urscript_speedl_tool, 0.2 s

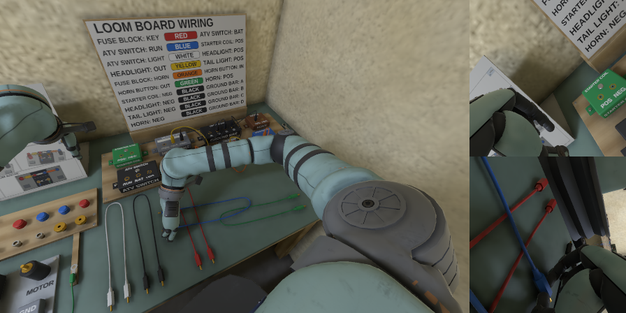R -165 547 208, -40 91 -9, 23 0 -97, 2, tips 15 28 90, 16 49 91, 6 37 53. L -390 373 343, -4 100 -2, 56 1 -83, 12, tips 13 -22 104, 13 -57 105, 5 -36 62. Base. Head -38 43. Camera 546, 4 73 68, 100 -6 0

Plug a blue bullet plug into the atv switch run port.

speedl(in_tool([-0.002, 0.001, -0.012, 0.00, 0.00, 0.00]), a=5) # right
rq_move(255) # right
set_thumb([0.000, 0.000, 0.000]) # right
set_index([0.000, 0.000, 0.000]) # right
set_middle([0.000, 0.000, 0.000]) # right
speedl(in_tool([0.000, 0.000, 0.000, 0.00, 0.00, 0.00]), a=5) # left
rq_move(217) # left
set_thumb([0.000, 0.000, 0.000]) # left
set_index([0.000, 0.000, 0.000]) # left
set_middle([0.000, 0.000, 0.000]) # left
set_base([0.000, 0.000, 0.00])
set_head([0.00, 0.00])
